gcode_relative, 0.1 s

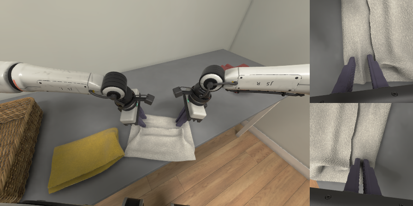R 454 -74 802, 5 21 -98, 100 7 7, 8. L 446 92 802, 23 -19 -95, -97 -7 -22, 30. Base. Head 6 46. Camera 149 8 1235, 70 7 -72, 10 -100 0

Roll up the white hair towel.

T1 G91 G1 X0.0 Y0.0 Z0.0 A0.0 B0.0 C0.0 S6.7
T2 G91 G1 X0.8 Y0.2 Z-0.1 A0.1 B-1.2 C0.0 S20.5
